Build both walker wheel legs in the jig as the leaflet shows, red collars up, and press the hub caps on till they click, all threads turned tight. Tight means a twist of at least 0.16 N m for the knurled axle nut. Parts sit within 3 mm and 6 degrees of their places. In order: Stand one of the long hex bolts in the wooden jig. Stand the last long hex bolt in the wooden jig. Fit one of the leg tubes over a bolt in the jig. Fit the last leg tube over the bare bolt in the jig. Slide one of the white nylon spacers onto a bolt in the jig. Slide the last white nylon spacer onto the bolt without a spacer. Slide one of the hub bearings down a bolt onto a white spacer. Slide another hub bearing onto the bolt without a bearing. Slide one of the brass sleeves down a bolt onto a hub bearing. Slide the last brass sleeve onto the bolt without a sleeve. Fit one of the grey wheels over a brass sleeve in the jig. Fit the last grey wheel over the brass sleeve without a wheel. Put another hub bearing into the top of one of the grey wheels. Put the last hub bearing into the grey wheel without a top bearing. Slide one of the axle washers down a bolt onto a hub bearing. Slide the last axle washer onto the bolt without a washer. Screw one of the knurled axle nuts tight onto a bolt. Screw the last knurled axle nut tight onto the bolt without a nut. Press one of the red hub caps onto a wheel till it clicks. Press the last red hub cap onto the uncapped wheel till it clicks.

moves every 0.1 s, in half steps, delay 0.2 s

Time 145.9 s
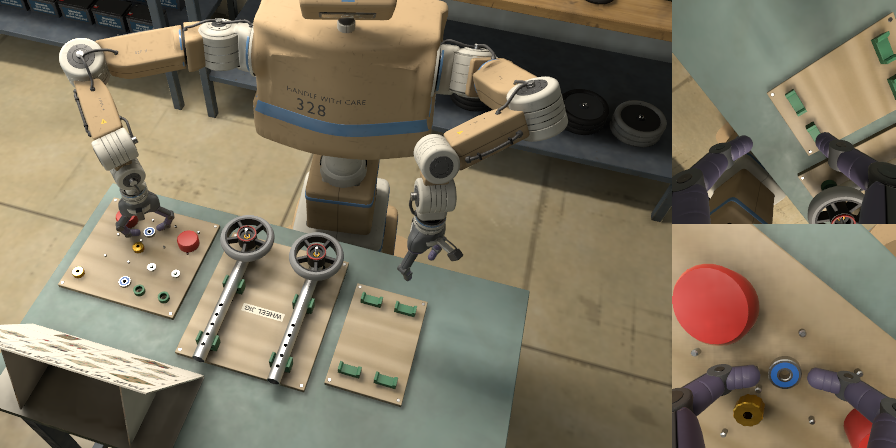C554 R390835490500600500596500528038t500473630i500527630e371737532 L549793440500600500426500432057t500537646i500464647e594705467

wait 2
R503496501t500505500i500495500
hold
R504496501
Rt500503500i500496500
Ri500496500
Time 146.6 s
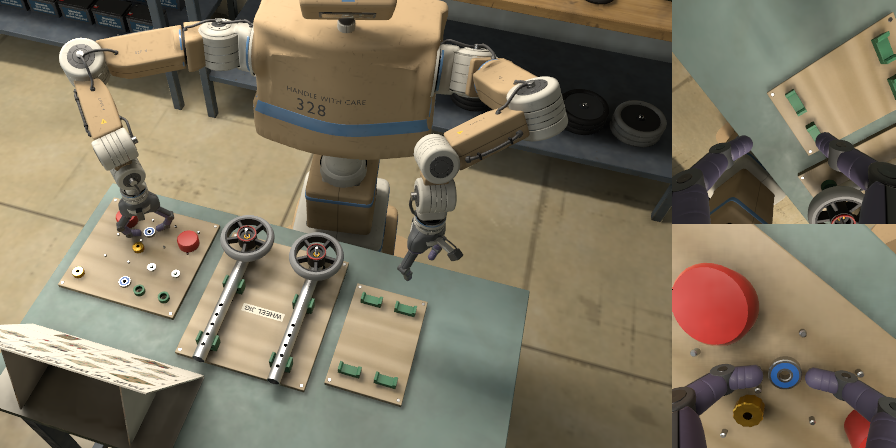C554 R390835490500600500596500528031t500476630i500524630e371737532 L549793440500600500426500432057t500537646i500464647e594705467

Rt500502500i500496500
Rt500503500i500496500
Rt500503500i500500501
Rt500500499i500498499
Rt500501498i500495497
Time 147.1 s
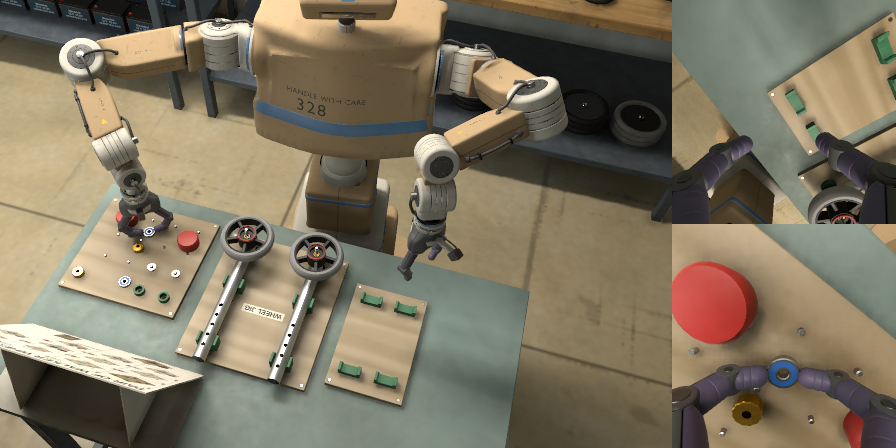C554 R390835490500600500596500528023t500479630i500519630e371737532 L549793440500600500426500432057t500537646i500464647e594705467

R503486501
R503460501t500503499i500495498
R514440497i500495499
R533434491t500505499i500494499
R558436485t500505498i500493498
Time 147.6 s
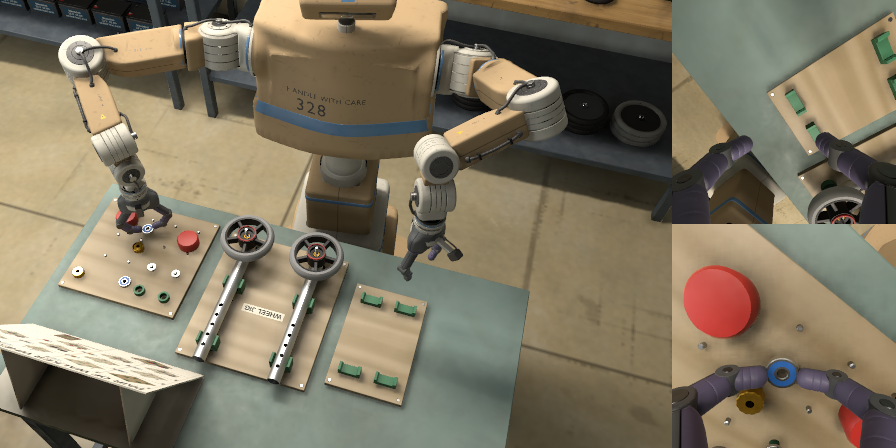C554 R390830490500600499596500528022t500479629i500518629e370736533 L549793440500600500426500432057t500537646i500464647e593705467

R577442478t500506498i500492497
R590446474502500499500i500491496e535454427
R596448472e543444422
R598448471e552442423
R600450472e560442427
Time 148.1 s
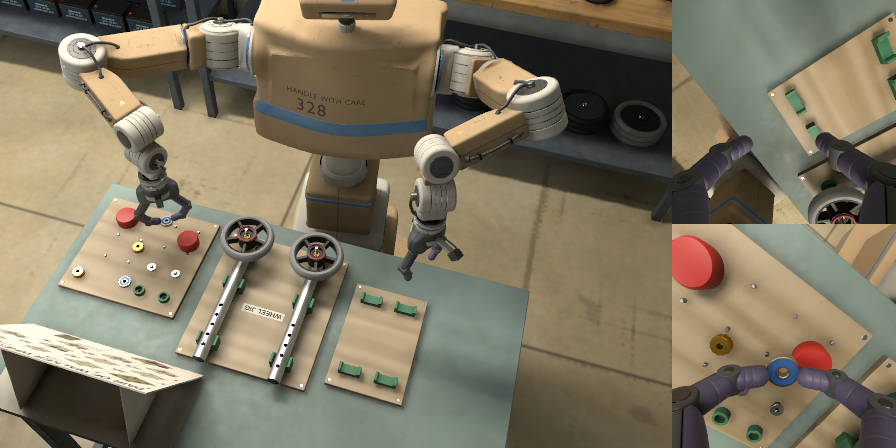C554 R407816485499600500596501527022t500480630i500518631e374729524 L549793440500600500426500432057t500537646i500464647e593705467

R600456472e567448429
R604464471e573460429
R606478471e578476430
R604490471e581490433
R607496468e586498435
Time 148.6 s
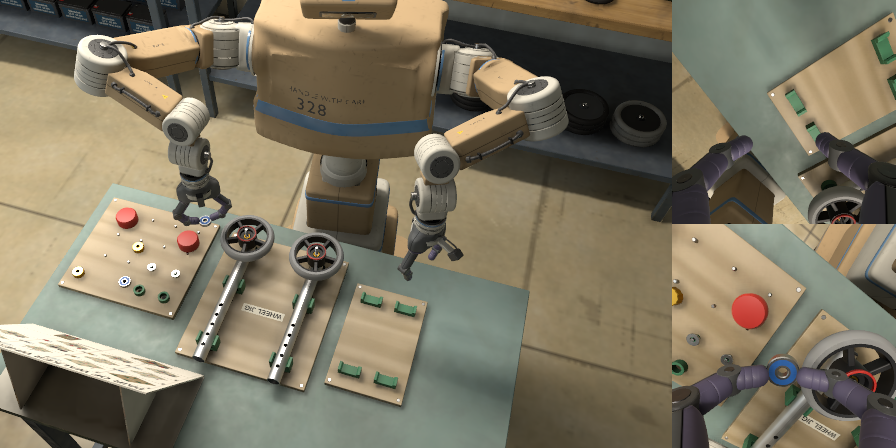C554 R433805477499600500596501527022t500480630i500518631e390715505 L549793440500600500426500432057t500537646i500464647e593705467

R606498469e588502443
R607498468e595502449
R606498471e597504457
R606498471e598506465
R606498469e600508472
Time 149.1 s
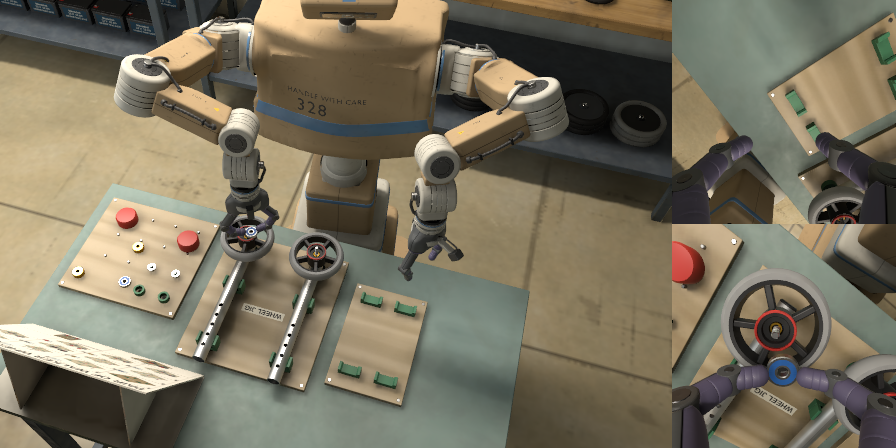C554 R460805469499600501596501527022t500480630i500518631e413713490 L549793440500600500426500432057t500537646i500464647e593705467

R606500469e600512479
R600500472e601512487
R588498474
R573498479
R544498487
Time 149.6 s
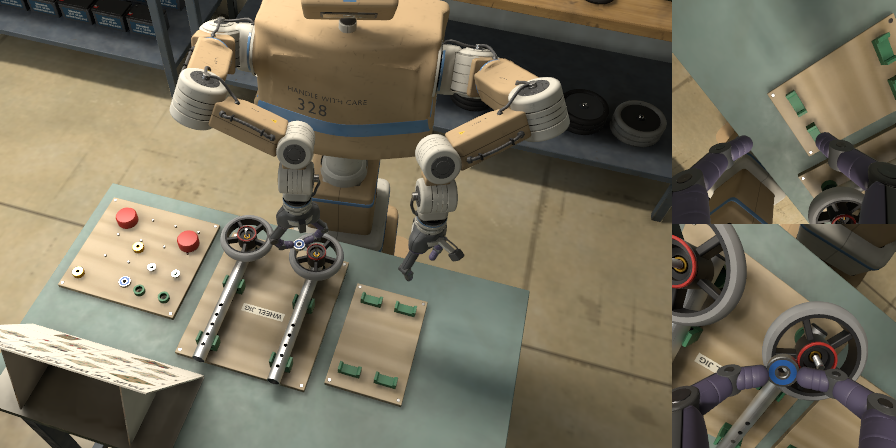C554 R487805460499600501596500527022t500480630i500518631e440715483 L549793440500600500426500432057t500537646i500464647e594705467

R518498496
hold
hold
hold
hold
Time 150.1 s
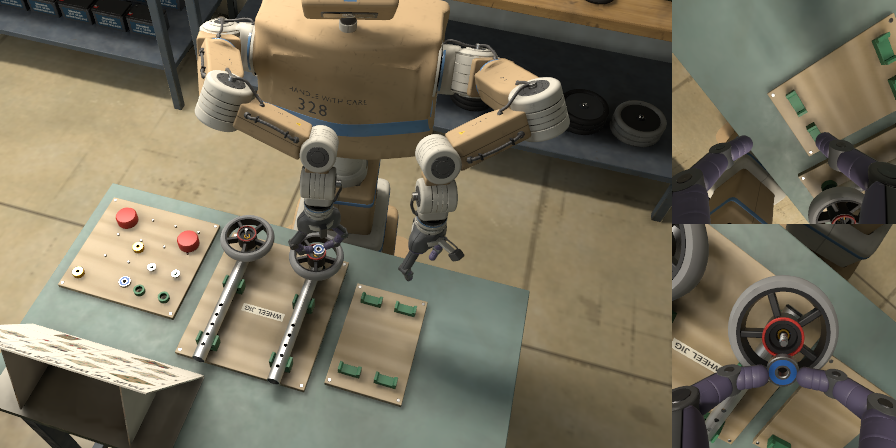C554 R495805458500600500596500527022t500480630i500518631e451716483 L549793440500600500426500432057t500537646i500464647e593705467

hold
R497498503
R495498504
hold
hold
hold
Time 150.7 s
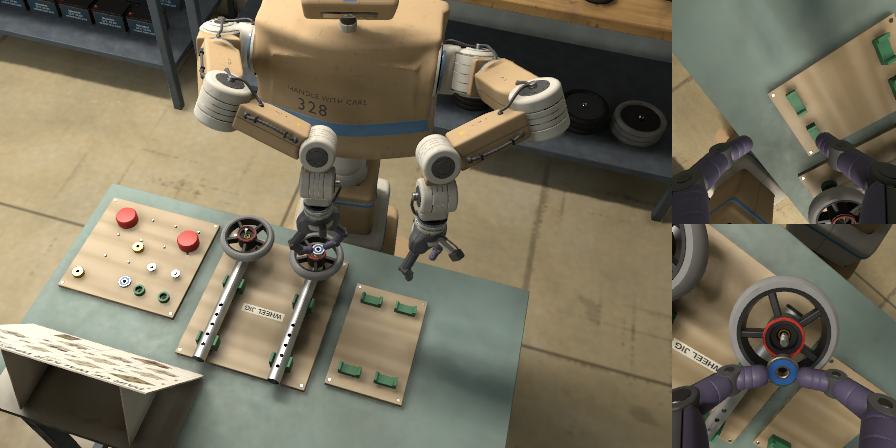C554 R495805458500600500596500527022t500480630i500518631e451716483 L549793440500600500426500432057t500537646i500464647e594705467

R496502518
R494506532
R493510528
R494512515
R498514507
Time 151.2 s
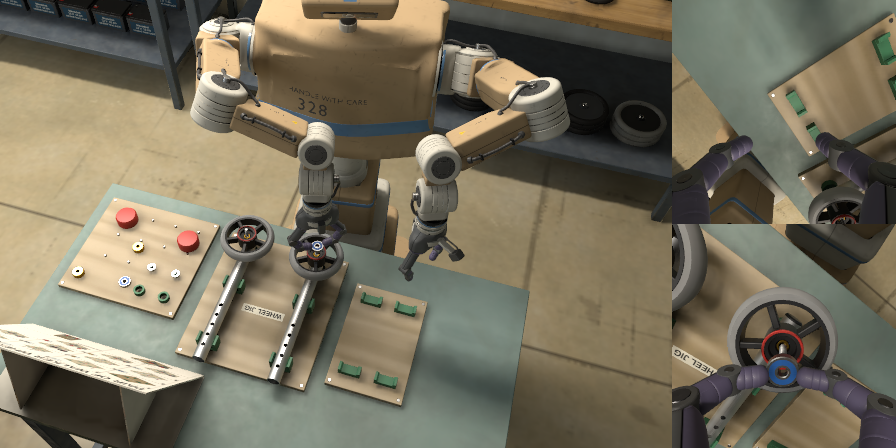C554 R494807461500600500596500527022t500480630i500518631e449717483 L549793440500600500426500432057t500537646i500464647e594705467

R499518504
R499522503
R497522503
R497512503
hold
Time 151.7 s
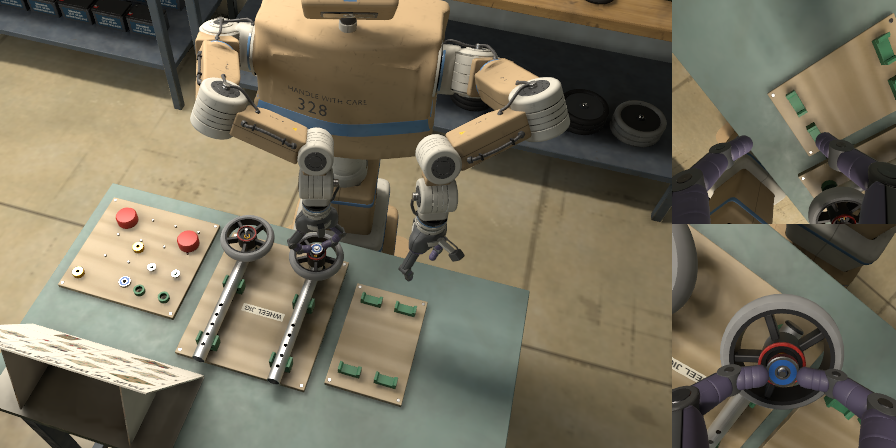C554 R494812462500600500596500527022t500480630i500518631e449720482 L549793440500600500426500432057t500537646i500464647e594705467

R499498503
hold
Rt500505498i500493497
Rt500502499i500498499
Rt500499500i500501500
Rt500496500i500503500
Rt500494500i500506500
Rt500496500i500506500
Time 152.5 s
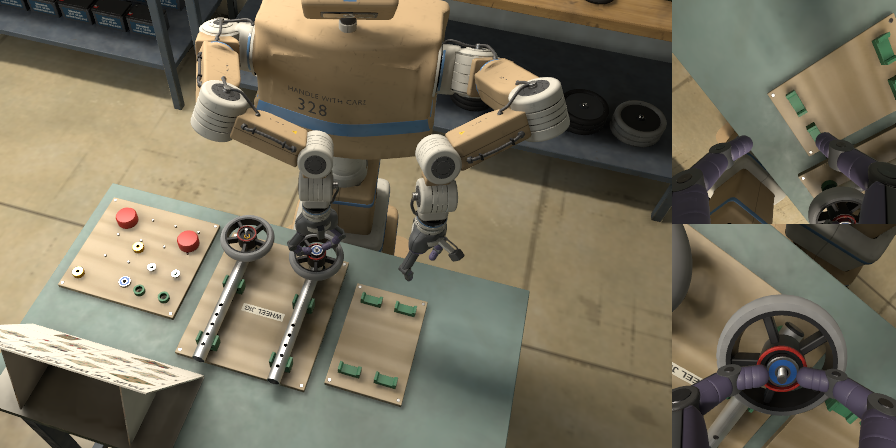C554 R494813462500600500596500527022t500480631i500518631e449721482 L549793440500600500426500432057t500537646i500464647e594705467

hold
hold
hold
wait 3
R492466503500498500500t500498500i500503500
R481440500500496500500
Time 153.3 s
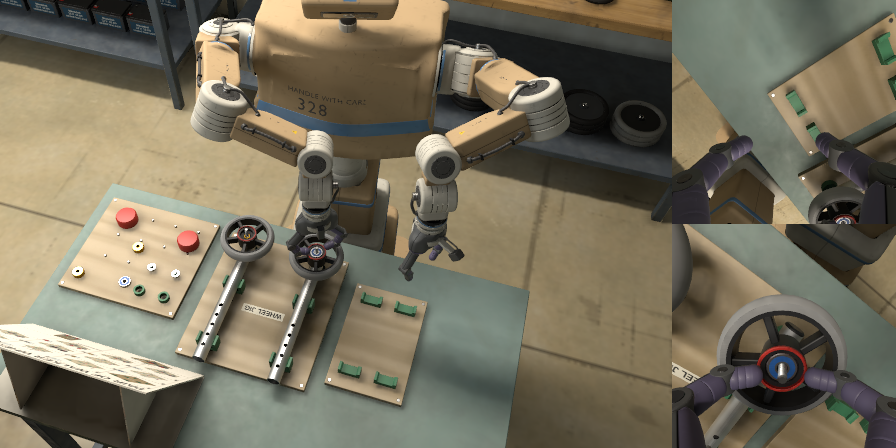C554 R494813462500600500596500527033t500475630i500524631e449721482 L549793440500600500426500432057t500537646i500464647e594705467

R445448500500494500500
R406476496500494500500e416478507
R382494495502494499500e400486510
R380500496502496499500e404492516
R380502496500496500500
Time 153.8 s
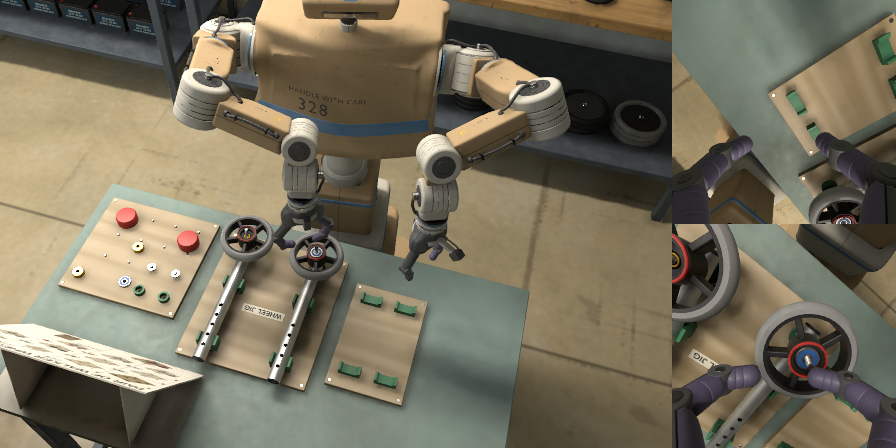C554 R484805461500600499595500531038t500473630i500527631e438715483 L549793440500600500426500432057t500537646i500464647e593705467

R380502494500494500500
R382502495501494502500
R380502494501494502500
R382506495501494502500
R384510495e440506535
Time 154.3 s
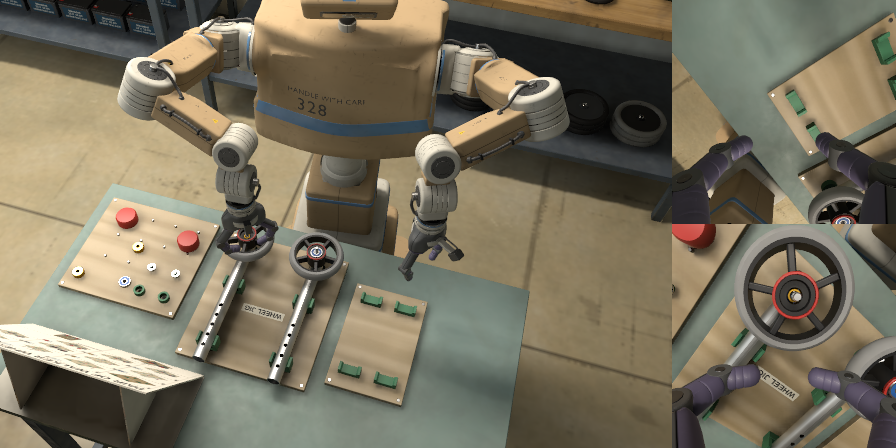C554 R453805459501600500594499535038t500473630i500527631e413714489 L549793440500600500426500432057t500537646i500464647e594705467

R384520495499496503500e446512533
R386530494498494501500e453520529
R389536495498494501500e455534524
R391538497501494502500e460542520
R393540496501494502500e467548515
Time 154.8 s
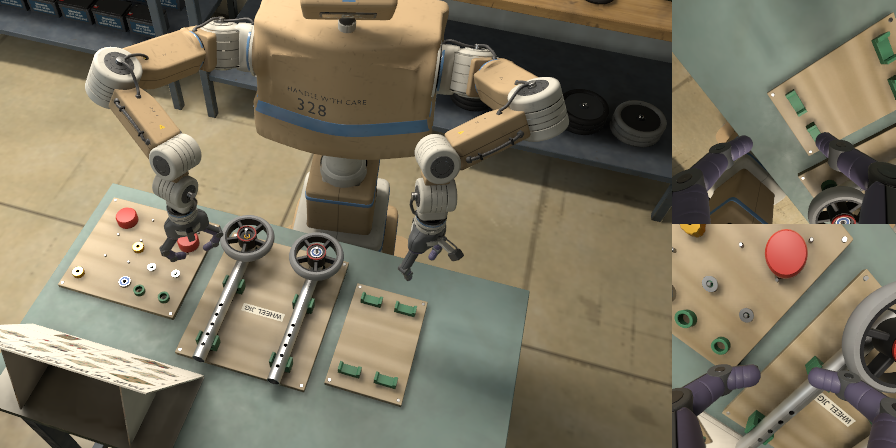C554 R423810457501600500592499540038t500473630i500527631e396716499 L549793440500600500426500432057t500537646i500464647e594705467

R392542494499494503500e473548513
R392542494e480548509
R397538495499496503500e490540501
R415532497499494503500e495536497
R435522496e502534493
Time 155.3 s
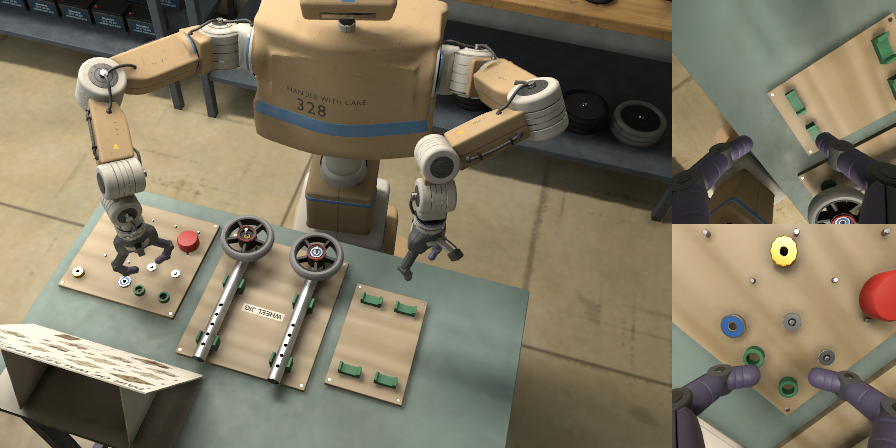C554 R395821456501600501590499544038t500473630i500527631e387728504 L549793440500600500426500432057t500537646i500464647e594705467

R466510499e500526494
R491500499498500501500e504512494
R503498501e504502494
hold
hold
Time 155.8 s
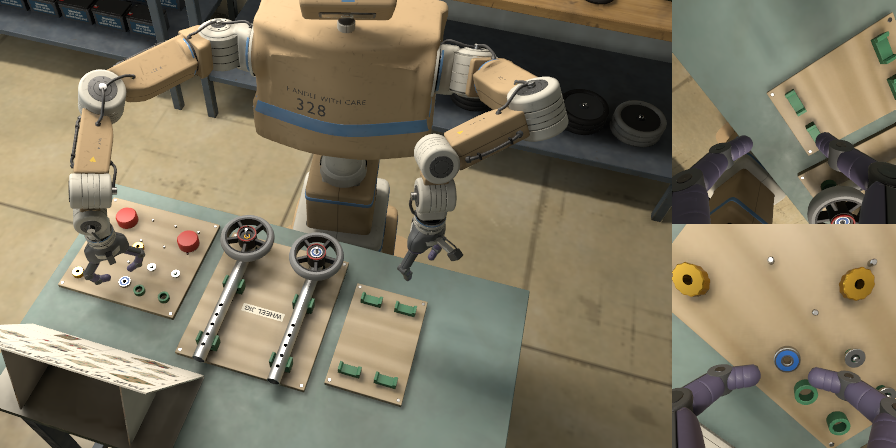C554 R380827455500600500588500547038t500473630i500527631e386734504 L549793440500600500426500432057t500537646i500464647e594705467

hold
hold
R505496503
R507494502
R507494502
hold
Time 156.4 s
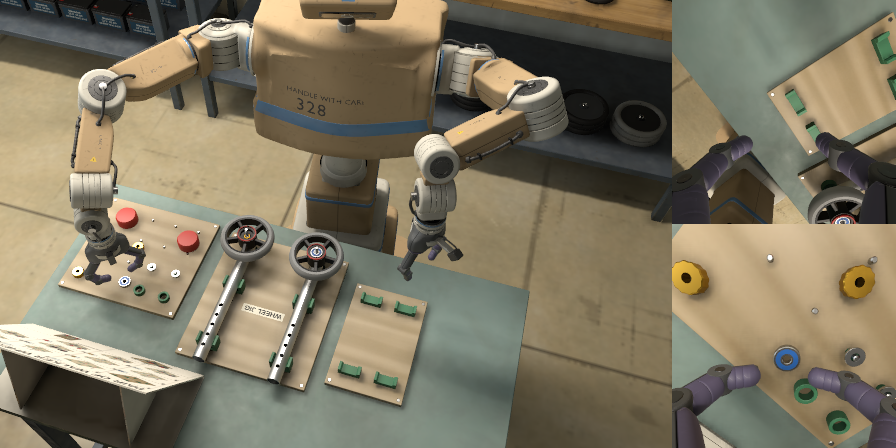C554 R381827455500600500588500547038t500473630i500527631e386734504 L549793440500600500426500432057t500537646i500464647e594705467

hold
R505516503
R505534503
R506536504
R503528503
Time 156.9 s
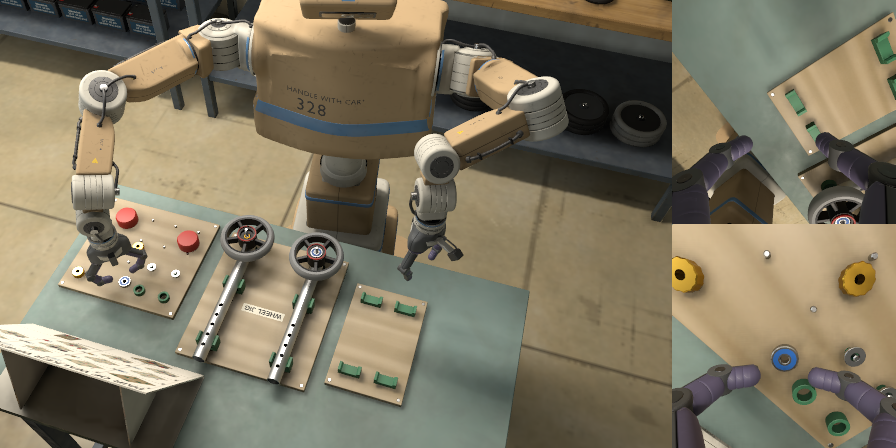C554 R381829454500600500588500547038t500473630i500527631e386735504 L549793440500600500426500432057t500537646i500464647e594705467

R503516503
hold
hold
hold
Rt500507500i500495500
hold
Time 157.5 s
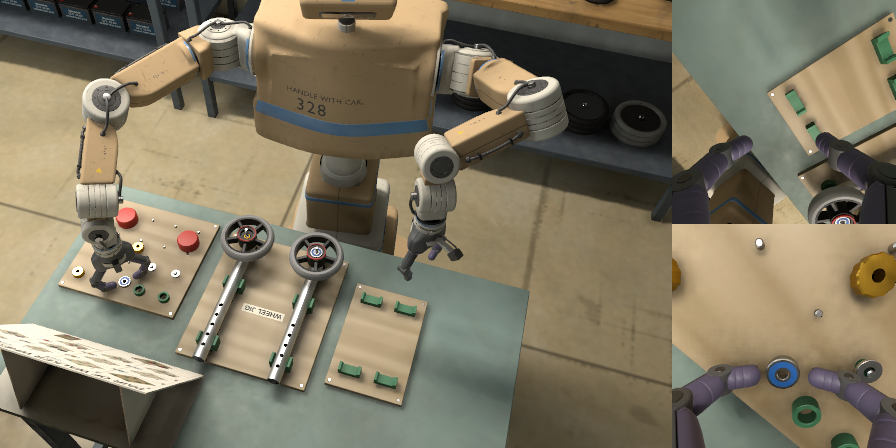C554 R382835455500600500588500547038t500473630i500527631e387739503 L549793440500600500426500432057t500537646i500464647e594705467

R501496504i500495500
Ri500495500
Ri500495500
Rt500501500i500495500
R501496502t500499500i500500499
